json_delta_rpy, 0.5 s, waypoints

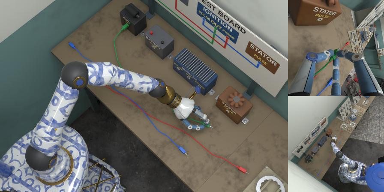R 508 -432 94, 8 -82 -56, -84 -36 41, 11, tips 0 -15 146, 9 5 144, -14 8 147. Camera 6 -545 1550, 30 24 -92, 53 -85 -5

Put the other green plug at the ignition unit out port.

{"arm": {"position": {"x": 24.1, "y": 71.8, "z": 9.1}, "rotation": {"roll": -0.6, "pitch": -0.4, "yaw": 24.7}, "grip": 0.05, "thumb": {"thumb_x": 0.0, "thumb_y": 2.6, "thumb_z": -1.0}, "index": {"index_x": 0.3, "index_y": 0.1, "index_z": 0.2}, "middle": {"middle_x": 2.0, "middle_y": -3.2, "middle_z": -1.3}}}
